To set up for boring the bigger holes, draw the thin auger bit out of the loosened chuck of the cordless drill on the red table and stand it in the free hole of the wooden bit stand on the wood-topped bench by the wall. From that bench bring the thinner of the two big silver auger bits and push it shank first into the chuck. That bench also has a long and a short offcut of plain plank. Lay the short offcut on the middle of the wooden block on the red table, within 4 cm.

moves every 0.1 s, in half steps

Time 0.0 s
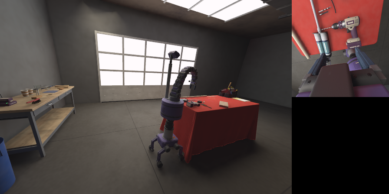C517 R720577697500600500532500405094e678490664

R499496497
R497496496 B500505500
B500518500
B500534500
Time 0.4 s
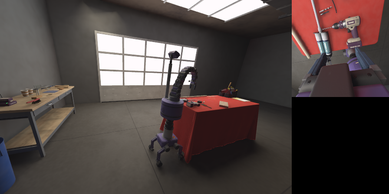C517 R719577699500600501532501405094e677490667

R492500514 B500546500
B500549500
B500545500
B500532501
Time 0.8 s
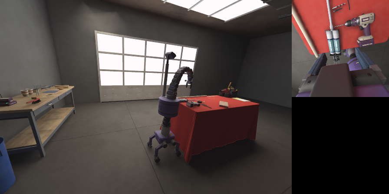C517 R711578724500600499533499405094e670490688

B500515501
hold
hold
hold
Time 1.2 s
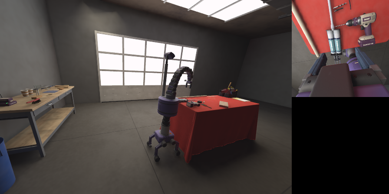C517 R711577721500600501533501405094e670489687

hold
hold
hold
hold
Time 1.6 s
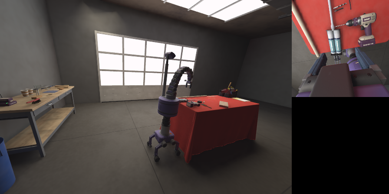C517 R711577723500600500533500405094e669490690

hold
hold
R504504497498490499470 B500500500
R509514500494476499500
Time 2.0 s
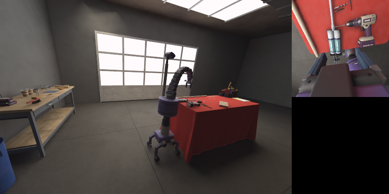C517 R711578724501600499538499407090e669490691

R514526503489462499500
R520534504485450498500
R526542503482440499500
R528546507480436498500
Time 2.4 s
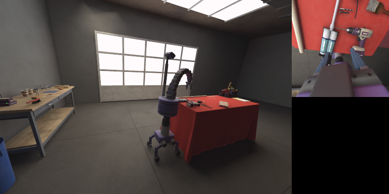C517 R717587725504599487571489430064e673497699

R528550507481436501500
R525554505479436504500
R528556504478436506500
R527560506477436508500
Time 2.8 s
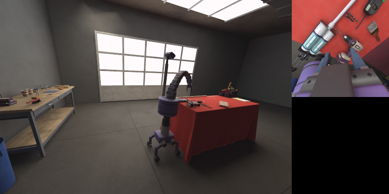C517 R723600727509596474595484475064e678508709

R527564506476438510500
R526566507477440512500
R524566506477444512500
R523562504477448512500
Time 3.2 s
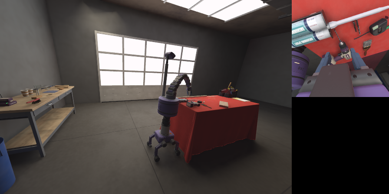C517 R729615729514591462598494521064e682523720

R517546503483460509500
R512528502490474506500
R505512498495486504500
R502502497
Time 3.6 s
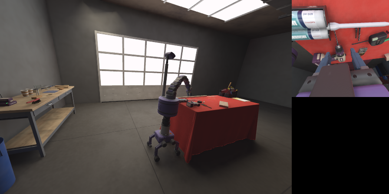C517 R732621730516589458593501538064e684531725

hold
hold
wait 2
R497494496
R497494494
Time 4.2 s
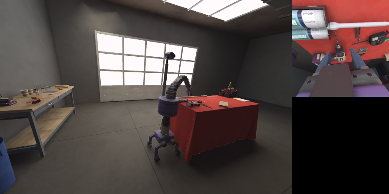C517 R731621730517589458593500538064e684531725

hold
R499496497
hold
hold
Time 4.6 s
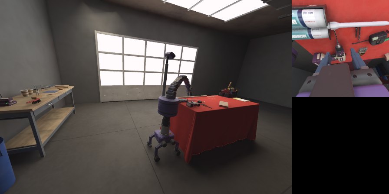C517 R731621730517589458593500538064e684531725

R502508485
R502520471501502498500
R506536456
R510546444500502500500
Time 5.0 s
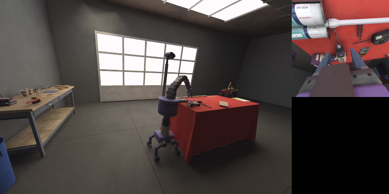C517 R732625724517589458593499537064e686532722

R509552439500502500500
R509550446501502498500
R506542456
R507538467
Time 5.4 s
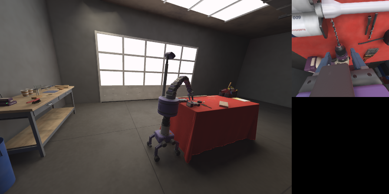C517 R735637713516589457594500535064e691538717

R507534474
R506534476
R504532480
R504528484
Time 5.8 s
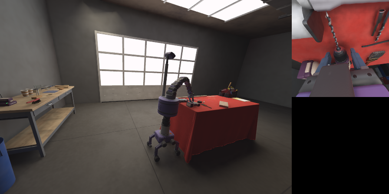C517 R736645708516589458594499535064e694543715

R501516489
hold
hold
hold
R497498496500500500460
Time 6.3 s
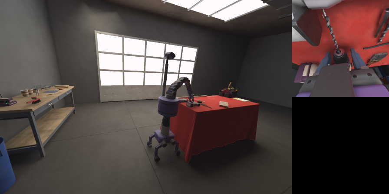C517 R737648707517589458594499535064e695545715

R497498496500500500460
R499498497500500500460
R499496497500500500460
R499496497500500500460
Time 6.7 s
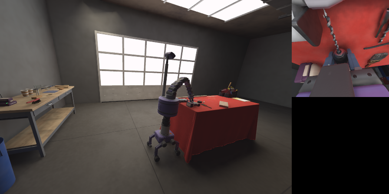C517 R737648707516589457594500535043e695545715

R501496498500500500490
R501496498500500500490
R501496498500500500490
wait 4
R506496494501504498500
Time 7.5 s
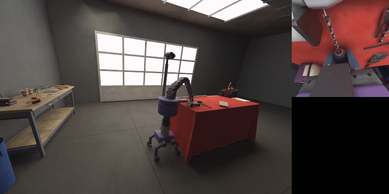C517 R737648707516589457594500535043e695545715

R511496488501510498500
R519496478500514500500
R524496472500518500500
R528496470501520498500
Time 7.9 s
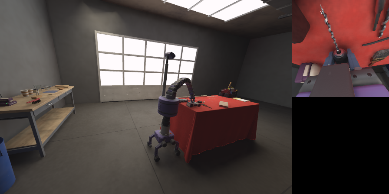C517 R741648704511589456597500524043e699546712

R524496472499518497500
R518496476498514499500
R514496483501510498500
R509496489
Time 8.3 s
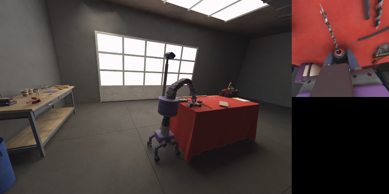C517 R745648700507589456599500514043e704548709

hold
R499496497498500499500
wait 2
R499496497498500499514
hold
